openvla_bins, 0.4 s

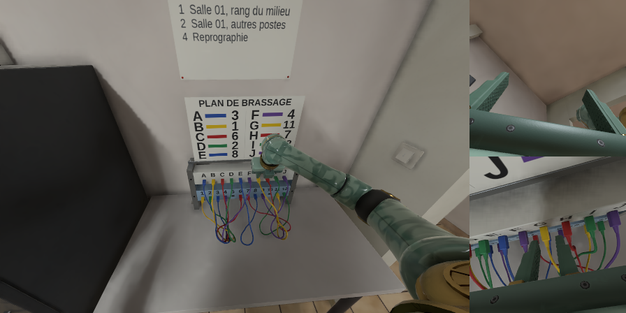R 114 78 653, -4 48 87, 100 -3 7, 24. L -390 182 22, 13 -87 -47, 78 39 -50, 110. Base. Head -25 32. Camera 1468, 0 -85 -53

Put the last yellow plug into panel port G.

151 122 58 112 129 126 55 128 128 128 128 128 128 255 128 128 128 128 128
